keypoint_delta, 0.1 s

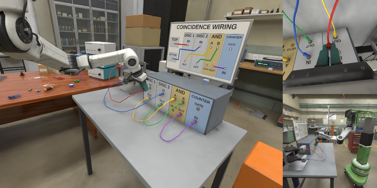R 40 314 847, 40 85 33, -64 0 77, 11. Base. Camera 457, 2 39 92, 100 -5 0

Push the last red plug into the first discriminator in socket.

R503505528494499508508499492 B500500500
